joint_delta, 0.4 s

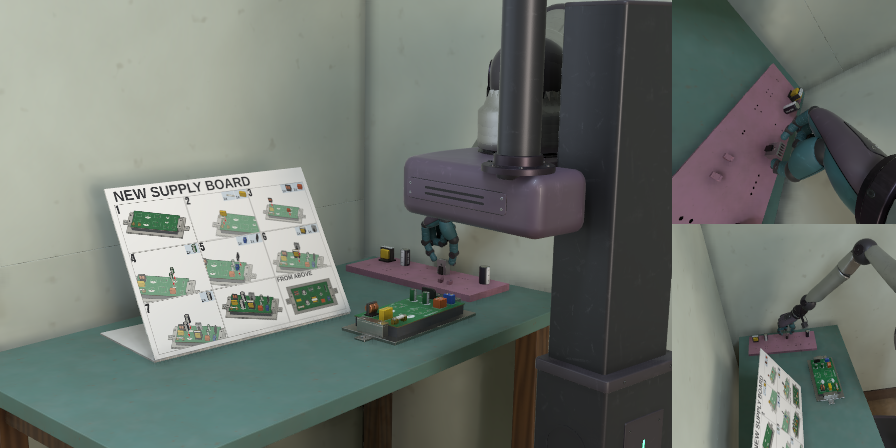R joints 57 80 29 72 -10 2 -60, 589 -346 51, 2 -21 -98, 99 12 0, 20, tips 15 22 125, 16 72 125, 7 44 74, -9 41 66, -21 39 59. Torso joints 865. Base. Camera -822 1010 513, 78 -59 -20, -60 -80 0

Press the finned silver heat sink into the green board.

R497505497496502496503494t500507499i499496500m500500500r500500500l500500500 B500500500
